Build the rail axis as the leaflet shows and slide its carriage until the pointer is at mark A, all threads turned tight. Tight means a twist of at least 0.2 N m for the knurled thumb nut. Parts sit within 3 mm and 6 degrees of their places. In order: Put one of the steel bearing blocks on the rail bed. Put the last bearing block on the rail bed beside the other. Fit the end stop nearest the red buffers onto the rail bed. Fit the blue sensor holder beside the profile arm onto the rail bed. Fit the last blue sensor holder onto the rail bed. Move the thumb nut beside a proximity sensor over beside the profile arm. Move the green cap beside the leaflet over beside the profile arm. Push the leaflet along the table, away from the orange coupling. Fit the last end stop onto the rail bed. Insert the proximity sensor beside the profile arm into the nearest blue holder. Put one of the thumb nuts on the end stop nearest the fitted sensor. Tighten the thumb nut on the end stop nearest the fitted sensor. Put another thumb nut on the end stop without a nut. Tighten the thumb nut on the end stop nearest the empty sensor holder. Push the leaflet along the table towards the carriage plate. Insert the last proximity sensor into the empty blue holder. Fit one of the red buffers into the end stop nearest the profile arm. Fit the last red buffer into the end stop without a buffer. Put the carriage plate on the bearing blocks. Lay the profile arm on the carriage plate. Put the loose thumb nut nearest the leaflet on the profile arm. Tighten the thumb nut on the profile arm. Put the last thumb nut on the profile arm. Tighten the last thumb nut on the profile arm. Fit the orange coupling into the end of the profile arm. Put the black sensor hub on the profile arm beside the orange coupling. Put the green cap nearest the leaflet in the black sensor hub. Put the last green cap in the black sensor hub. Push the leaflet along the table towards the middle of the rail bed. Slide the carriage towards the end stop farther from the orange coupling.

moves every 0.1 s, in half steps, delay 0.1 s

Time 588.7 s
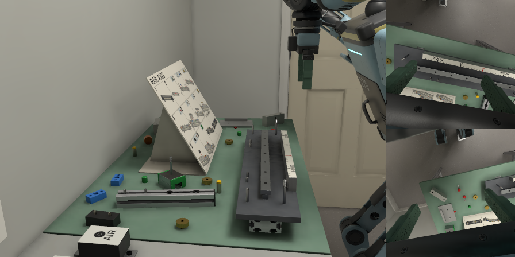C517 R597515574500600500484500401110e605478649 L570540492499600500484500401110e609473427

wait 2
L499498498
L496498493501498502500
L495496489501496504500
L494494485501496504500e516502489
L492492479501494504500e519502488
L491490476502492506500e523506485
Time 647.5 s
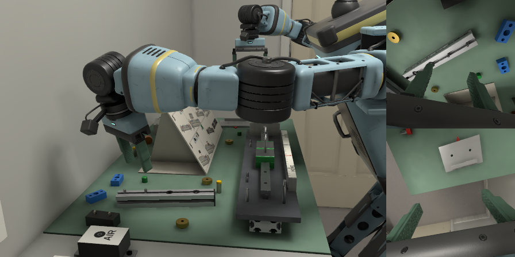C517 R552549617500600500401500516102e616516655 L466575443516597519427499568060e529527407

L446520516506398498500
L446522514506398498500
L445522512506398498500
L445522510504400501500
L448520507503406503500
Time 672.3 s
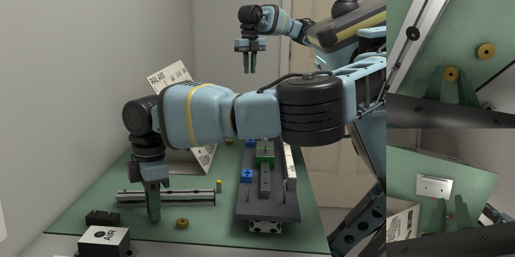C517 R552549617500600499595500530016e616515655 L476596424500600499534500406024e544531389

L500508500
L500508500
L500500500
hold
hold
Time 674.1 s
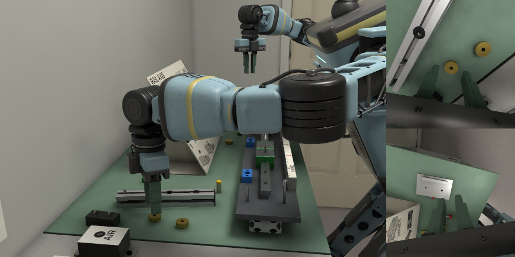C517 R552549617500600499595500530016e616515655 L476589425499600500537500407038e544529388

L473482593505432490500
L465494615509418487500
L463496623511412488500
L465498623512414492500
L469500615511422495500e467500564
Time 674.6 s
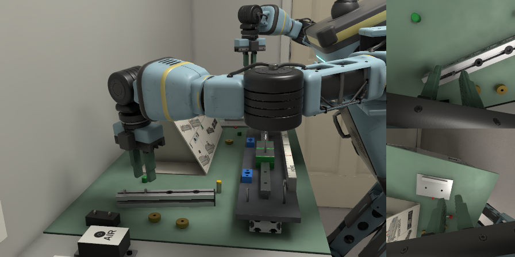C517 R552549617500600499595500530016e616515655 L468584450505599509584500446031e531529404

L481504593508448498500
L494506566504476501500
L502506535502492501500
hold
L500502500500500500500
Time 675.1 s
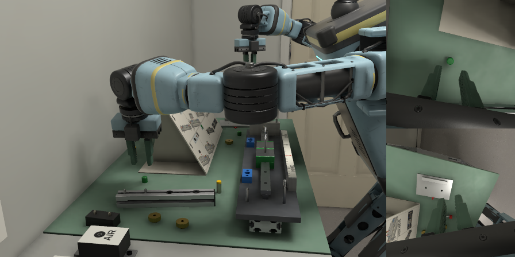C517 R552549617500600499595500530016e616515655 L464585471502599517599501484031e525530416

hold
hold
L499514502
L498532507
L499544511
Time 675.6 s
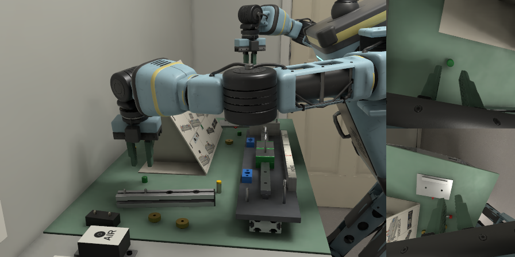C517 R552549617500600499595500530016e616515655 L464587472502599517599501484031e525530417

L501544510
L502540508
L499530504
L501518502
hold
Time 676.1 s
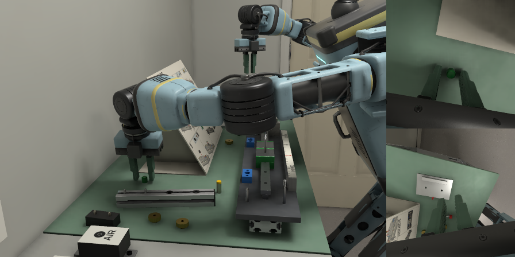C517 R552549617500600499595500530016e616515655 L464597474502599517599501483031e525535419

hold
L500500500500500500469
hold
hold
hold
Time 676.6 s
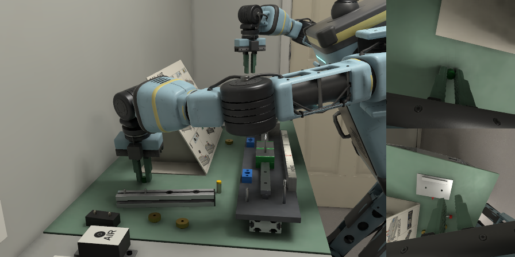C517 R552549617500600499595500530016e616515655 L464597474502599517599501483014e525536419

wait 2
L516482491
L536468479
L554462451
L569468423500500500500
L577472407
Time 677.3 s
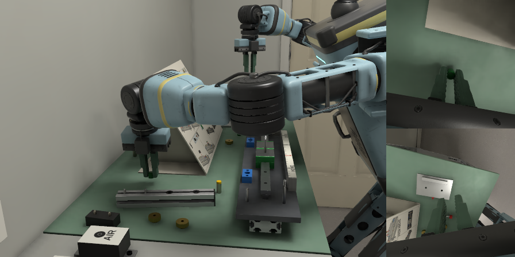C517 R552549617500600499595500530016e616515655 L471592469502599517599501483014e528533410

L577476400
L577478400
L579478400e588480416
L579478400
L576484403
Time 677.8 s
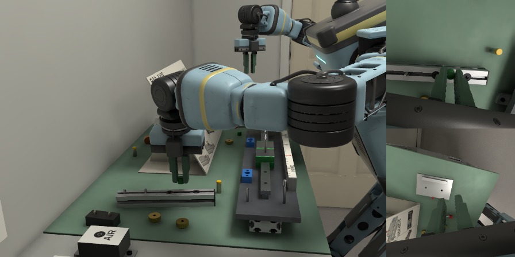C517 R552549617500600499595500530016e616515655 L492585443501599517599502484014e550529384

L564508421
L546532443
L526548467
L510550485
L503532495
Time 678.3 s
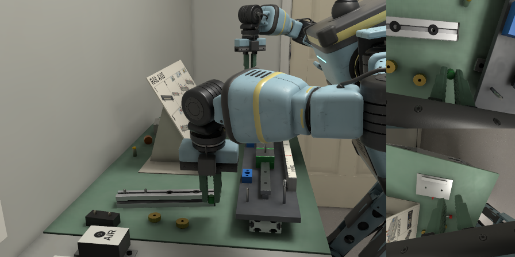C517 R552549617500600499595500530016e616515655 L507589425502598517599501484014e569528372

L500512500
hold
hold
hold
L500504500
L500510500
